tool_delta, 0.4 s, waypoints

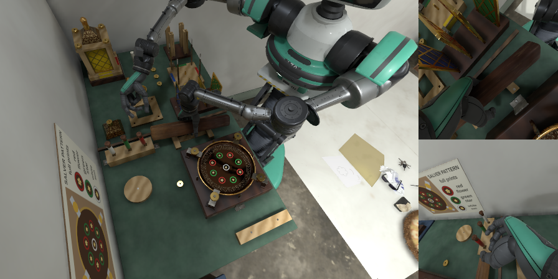R -203 630 468, 36 63 -68, -93 22 -30, 20, tips 13 23 124, 21 75 125, 5 40 109, -10 38 59, -21 38 55. L -2 767 470, 15 79 -59, 18 -61 -77, 25, tips 15 -31 123, 21 -75 125, 4 -66 125, -13 -69 121, -27 -76 109. Base. Camera 805, 7 86 50, 100 -8 0

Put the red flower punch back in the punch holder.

R500500500500500500501t500500500m500500500r500500500l500500501 L500503497500499499509t500506501i500497500m500497501r500496500l500502500 B500500500
